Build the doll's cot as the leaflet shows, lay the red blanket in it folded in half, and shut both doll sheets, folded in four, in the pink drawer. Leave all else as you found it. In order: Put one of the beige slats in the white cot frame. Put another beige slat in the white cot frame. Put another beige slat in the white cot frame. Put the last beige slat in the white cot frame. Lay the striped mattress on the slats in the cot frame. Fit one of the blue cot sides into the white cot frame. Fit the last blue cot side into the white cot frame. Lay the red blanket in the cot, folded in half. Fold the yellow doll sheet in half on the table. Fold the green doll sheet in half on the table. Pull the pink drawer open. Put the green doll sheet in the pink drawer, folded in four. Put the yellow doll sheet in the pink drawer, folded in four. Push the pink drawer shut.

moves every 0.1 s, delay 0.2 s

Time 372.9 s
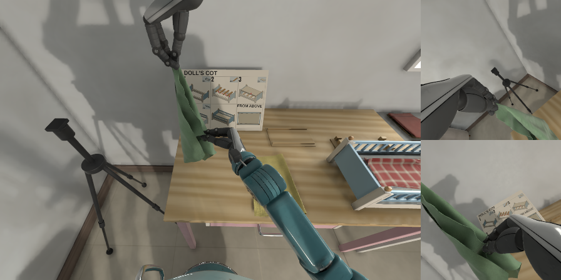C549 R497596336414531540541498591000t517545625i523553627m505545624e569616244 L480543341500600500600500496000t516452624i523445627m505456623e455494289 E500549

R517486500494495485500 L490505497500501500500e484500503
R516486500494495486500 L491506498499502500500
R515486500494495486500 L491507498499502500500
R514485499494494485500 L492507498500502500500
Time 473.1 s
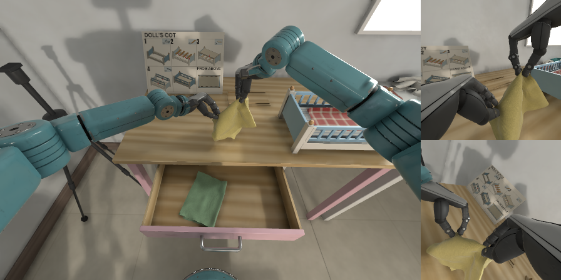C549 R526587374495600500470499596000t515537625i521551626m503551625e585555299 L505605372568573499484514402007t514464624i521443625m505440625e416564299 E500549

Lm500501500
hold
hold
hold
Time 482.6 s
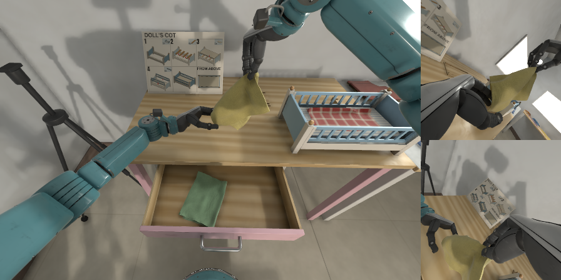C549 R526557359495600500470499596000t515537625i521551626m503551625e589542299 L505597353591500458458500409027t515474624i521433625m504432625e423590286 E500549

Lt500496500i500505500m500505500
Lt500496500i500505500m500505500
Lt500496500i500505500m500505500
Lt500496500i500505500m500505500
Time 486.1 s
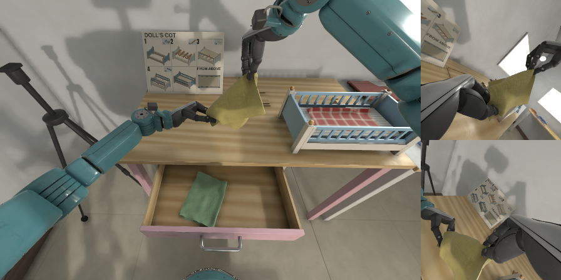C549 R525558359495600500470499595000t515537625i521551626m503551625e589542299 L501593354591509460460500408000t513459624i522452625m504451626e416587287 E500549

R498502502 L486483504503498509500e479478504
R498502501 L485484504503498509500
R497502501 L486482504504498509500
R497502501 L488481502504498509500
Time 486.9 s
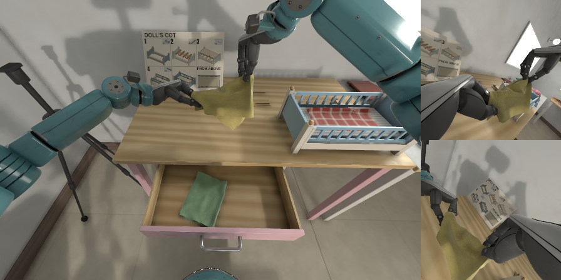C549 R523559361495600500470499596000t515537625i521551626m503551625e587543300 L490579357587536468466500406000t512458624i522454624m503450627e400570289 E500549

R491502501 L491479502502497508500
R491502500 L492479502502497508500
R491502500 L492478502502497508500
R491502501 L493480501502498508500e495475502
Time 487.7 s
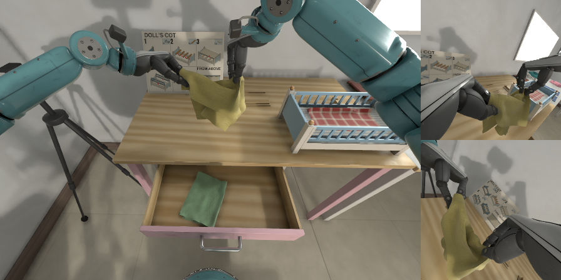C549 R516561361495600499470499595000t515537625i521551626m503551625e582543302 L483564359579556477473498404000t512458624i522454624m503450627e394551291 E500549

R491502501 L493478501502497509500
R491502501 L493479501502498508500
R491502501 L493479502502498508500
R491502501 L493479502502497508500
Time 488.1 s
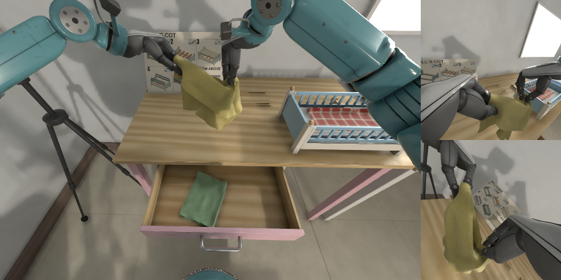C549 R512562362495600499470499596000t515537625i521551626m503551625e579543303 L479554361572567483478498402000t512458624i522454624m503450627e394543291 E500549

R492502501 L493479501502497508500
R491501500 L493480502502497508500
R491502500 L493479502503498508500
R492502501 L493480502502498508500
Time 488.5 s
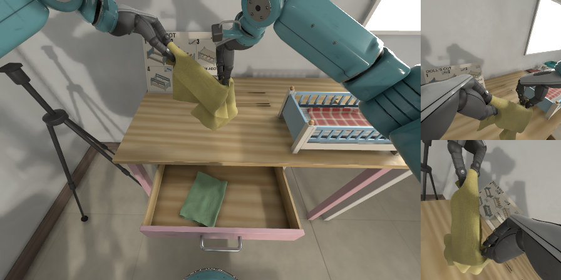C549 R509563362495600499470499596000t515537625i521551626m503551625e576543303 L476547361565575487481499402000t512458624i522454624m503450627e395536292 E500549

R495501500 L496487501
hold
hold
L499499500501500500500
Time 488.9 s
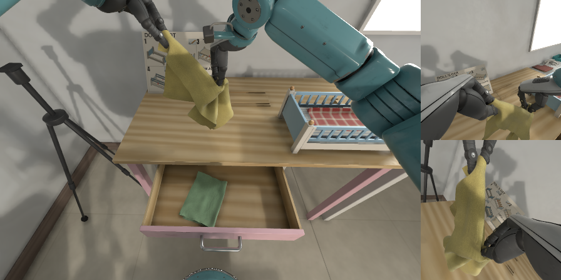C549 R505563362495600499470499596000t515537625i521551626m504551625e573543304 L473539362557582491485499401000t512458624i522454624m503450627e397529292 E500549

hold
hold
R500501501
L500500500
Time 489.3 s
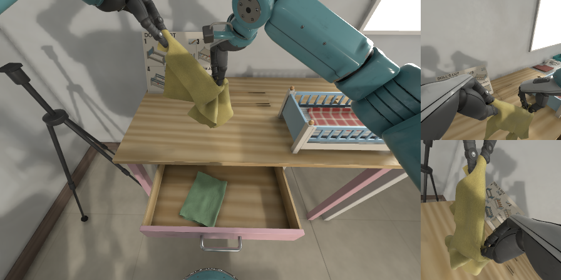C549 R505563362495600499470499596000t515537625i521551626m504551625e573543304 L472539362557582491485500401000t512458624i522454624m503450627e397529292 E500549

hold
Rt502520492i499490495m501499498
Rt501499498i500509500m501513500
Rt500484500i500522500m501518500
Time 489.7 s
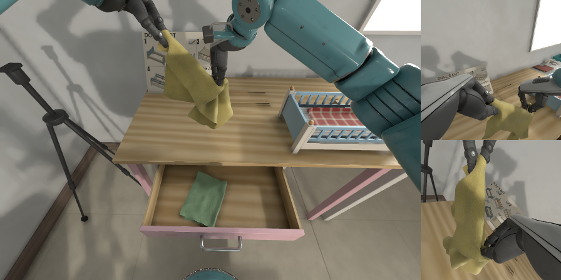C549 R505564362495600499470499596000t515537625i521551626m504551625e573543304 L473539362557582491485500401000t512458624i522454624m503450627e397530292 E500549

Rt500480501i500522500m500516500
Rt499482501i500518499m500514500
Rt500492500i500507499m500508500
Rt500498500i500502500
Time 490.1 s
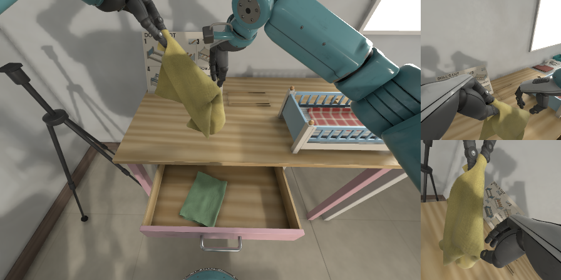C549 R505564362495600499470499596018t516531624i521563626m504565625e573543304 L472539362557582491485500401000t512458624i522454624m503450627e397529292 E500549

hold
hold
hold
hold
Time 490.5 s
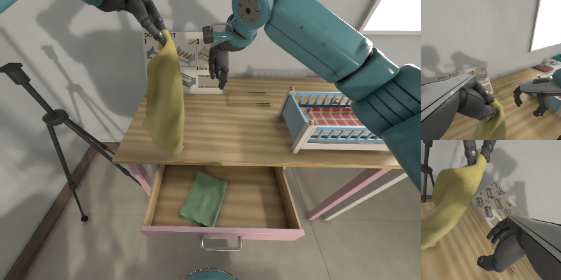C549 R505564362495600500470499595041t515519625i521575625m504575625e573543304 L472539362557582491485500401000t512458624i522454624m503450627e397529292 E500549

hold
hold
R507491498
R513483497
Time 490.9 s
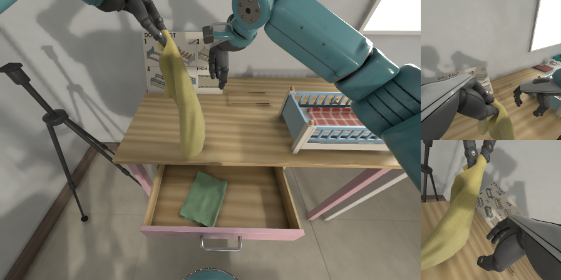C549 R505564362495600500470499596041t515519625i521575625m504575625e573543304 L472539362557582491485500401000t512458624i522454624m503450627e397530292 E500549

R517480497
R518484497
R521491496
R524498495e522499494
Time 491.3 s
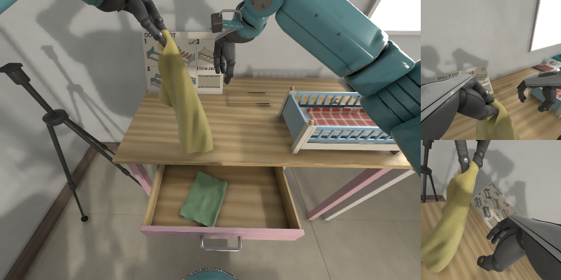C549 R509558361495600500470499596041t515519625i521575625m504575625e576541303 L472539362557582491485500401000t512458624i522454624m503450627e397530292 E500549

R527505494
R529510494
R529513494
R527512494
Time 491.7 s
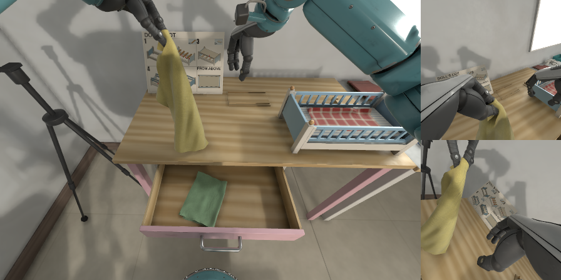C549 R518556360495600500470499596041t515519625i521575625m504575625e585540301 L472539362557582491485500401000t512458624i522454624m503450627e397529292 E500549

R517507496
hold
hold
R500500500
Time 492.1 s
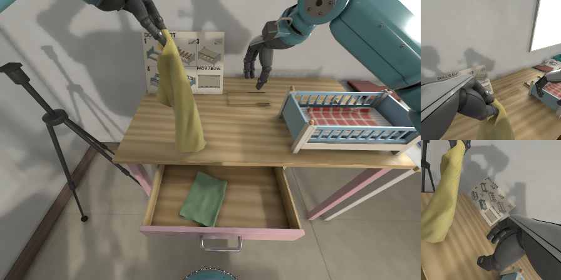C549 R529561357495600500470499596041t515519625i521575625m504575625e594545296 L472538362557582491485500401000t512458624i522454624m503450627e397529292 E500549

hold
hold
hold
hold
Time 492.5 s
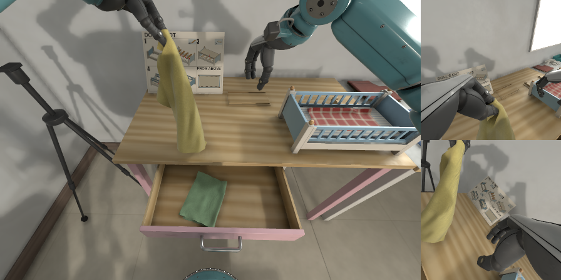C549 R530561357495600500470499595041t515519625i521575625m504575625e594545296 L472538362557582491485500401000t512458624i522454624m503450627e397529292 E500549

hold
hold
hold
hold
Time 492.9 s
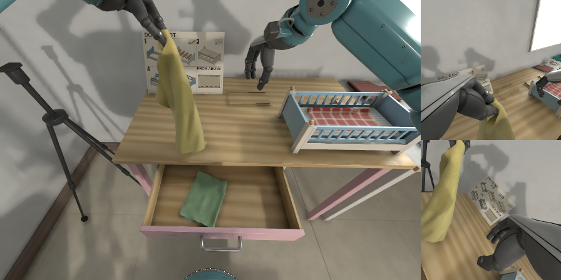C549 R530561357495600500470499596041t515519625i521575625m504575625e594545296 L472538362557582491485500401000t512458624i522454624m503450627e397529292 E500549

hold
hold
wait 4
R498502500499501505500 L499498500502502504500e501493499
R497504499499502511500 L498495500505505509500
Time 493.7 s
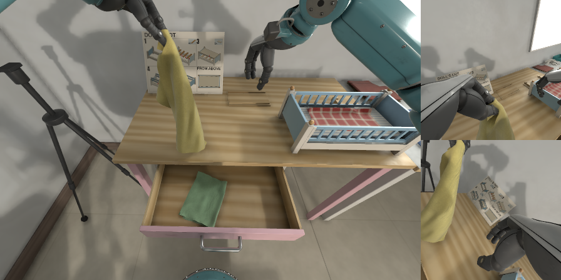C549 R530561357495600500470499595041t515519625i521575625m504575625e594545296 L472538362557582491485500401000t512458624i522454624m503450627e397529292 E500549

R497505498498502513500 L498494500507507511500
R497504497498502513500 L498494500507507510500
R496504497498502513500 L497495499506507510500
R496505498498503513500 L497494499506507511500
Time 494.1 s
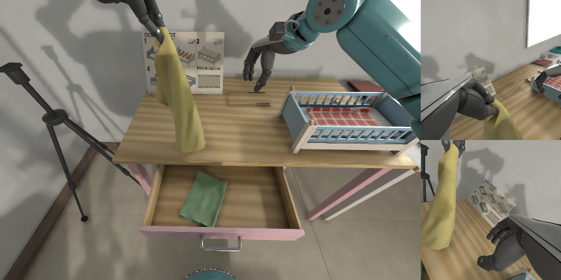C549 R528562356480598498473497596041t515519625i521575625m504575625e596548295 L471537362546589494477505403000t512458624i522454624m503450627e398526292 E500549

R496505498498503513500 L498495499506507511500
R496506498498502513500 L498496500506507510500
R496505498498502513500 L497495500507507510500
R496505497497503513500 L497494499507507511500
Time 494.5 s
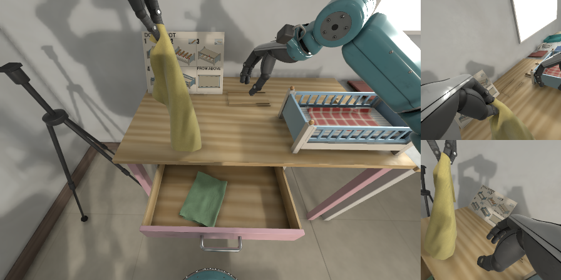C549 R526564355464593496477495597041t515519625i521575625m504575625e599554292 L470535362534594497467509406000t512458624i522454624m503450627e400523293 E500549

R496505497498503513500 L498495499506507511500
R497506498498502513500 L498495499506506510500
R496506498498502513500e507512490 L497495499506506510500
R495506497498502513500 L497495499507507511500
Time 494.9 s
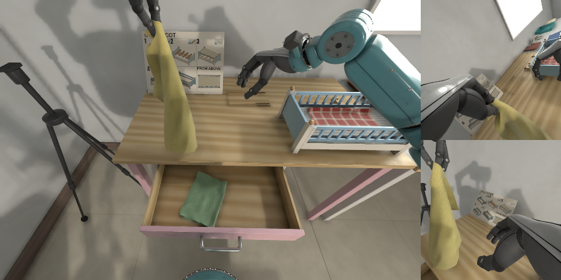C549 R523566354445583495482494598041t515519625i521575625m504575625e602560289 L468533362517598505455512412000t512458624i522454624m503450627e402521293 E500549

R496506497498503513500 L498496499506507511500
R496506498498503513500 L498496499506507510500
R496506498498502513500 L497495499506507510500
R495506497498502513500 L497495499507507511500
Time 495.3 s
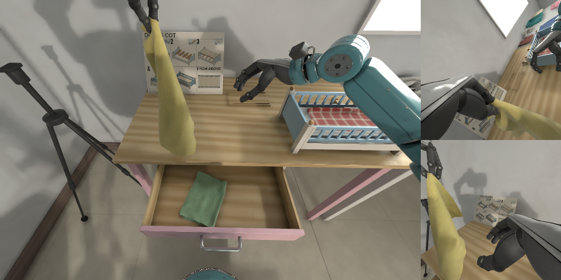C549 R521568353432573495486494599041t515519625i521575625m504575625e605566285 L466531362505599512446513417000t512458624i522454624m503450627e403518293 E500549

R495506497497503513500 L497495499507507511500
R496506497497503513500 L497495499506507510500
R495506497498502513500 L497496499506507510500
R495506498498502513500 L497497499506507510500
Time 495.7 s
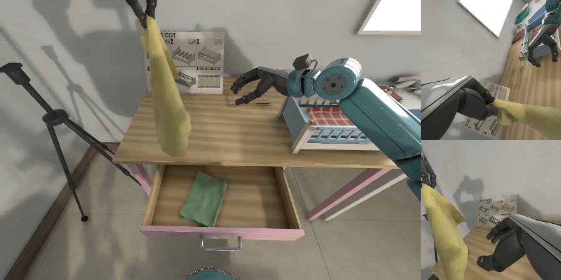C549 R519570352418557496492495600041t515519625i521575625m504575625e606573280 L464529362490597523435511425000t512458624i522454624m503450627e403516292 E500549

R495506498498502513500 L497496499506507510500e498492495
R495506497498503513500 L497496499507507510500e498493496
R495506497498503513500 L497496498507507511500
R494507497498503513500 L497496498506507511500
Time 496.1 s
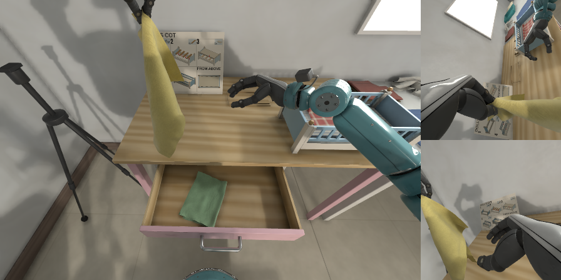C549 R516572351409542497495497600041t515519625i521575625m504575625e605579276 L463528362480593532427508432000t512458624i522454624m503450627e403514291 E500549

R494507497498502513500 L497496499506507510500
R495506497498502512500 L497496499506506509500
R497504499499502508500 L498498499504504506500
hold
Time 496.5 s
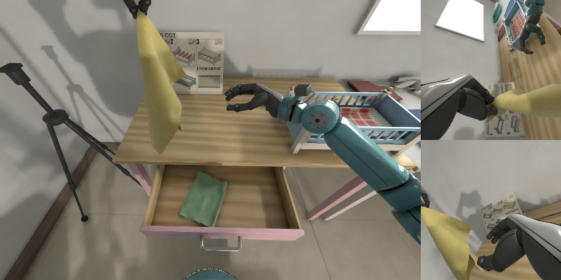C549 R514574350402522500500499600041t515519625i521575625m504575625e604586271 L461526362470584545419502442000t512458624i522454624m503450627e402513290 E500549

hold
hold
hold
hold
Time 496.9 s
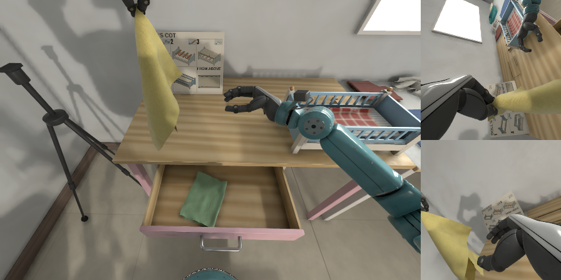C549 R513574350402517501501500600041t515519625i521575625m504575625e602589270 L461525362468582547417500444000t512458624i522454624m503450627e402513290 E500549

hold
hold
hold
hold
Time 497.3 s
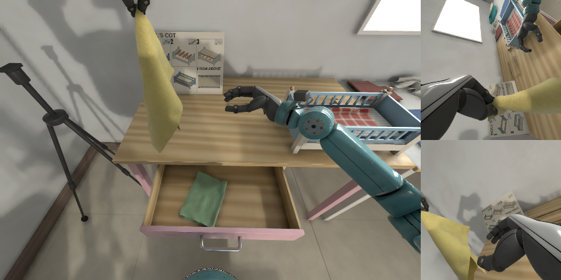C549 R513574350402517501501500600041t515519625i521575625m504575625e602589270 L461525362468582547417500444000t512458624i522454624m503450627e402513290 E500549

hold
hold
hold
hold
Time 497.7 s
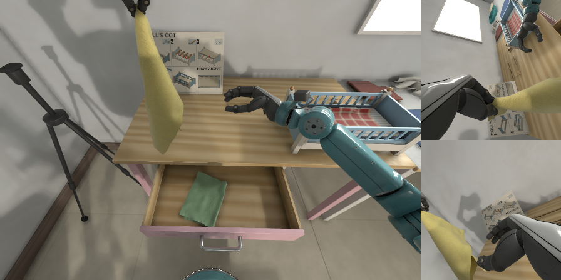C549 R513574350402517501501500600041t515519625i521575625m504575625e602589270 L461525362468582547417500444000t512458624i522454624m503450627e402513290 E500549

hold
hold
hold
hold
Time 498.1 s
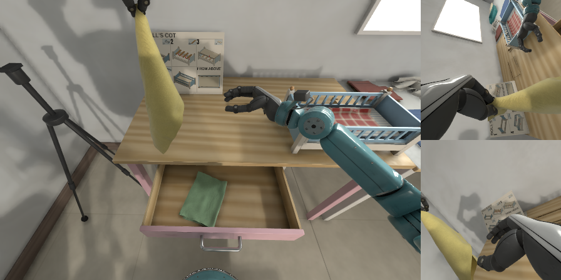C549 R513574350402517501501500600041t515519625i521575625m504575625e602589270 L461525362468582547417500444000t512458624i522454624m503450627e402513290 E500549

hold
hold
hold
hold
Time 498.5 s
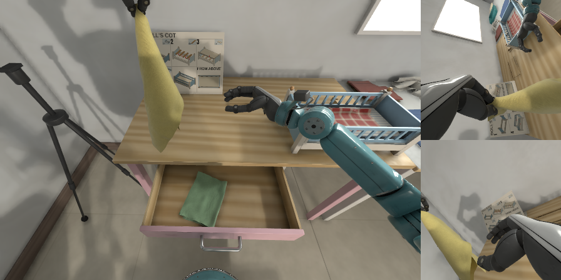C549 R513574350402517501501500600041t515519625i521575625m504575625e602589270 L461525362468582547417500444000t512458624i522454624m503450627e402513290 E500549

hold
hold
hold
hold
